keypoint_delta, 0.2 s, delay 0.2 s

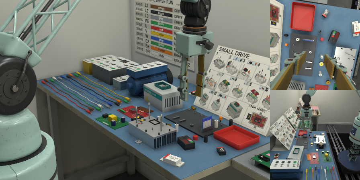R 208 566 1516, -2 100 0, -83 -2 -56, 66. Base. Camera 734, -1 34 94, 100 3 0

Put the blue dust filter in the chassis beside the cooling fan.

R553556490505498501505501501
